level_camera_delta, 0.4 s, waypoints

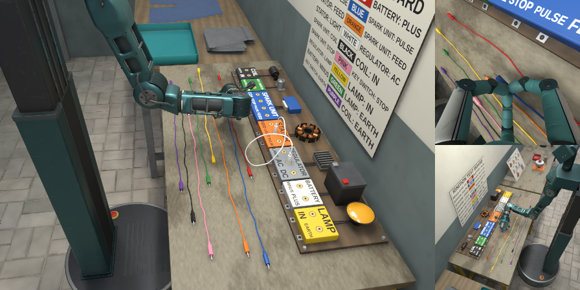R 50 717 1037, -9 83 55, 14 56 -82, 2, tips 0 -6 133, 9 5 136, -9 5 136. Base. Camera 755, 2 65 76, 100 -3 0

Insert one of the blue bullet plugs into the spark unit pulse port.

R501491501498497497498t500505498i487492489m514492490 B500500500
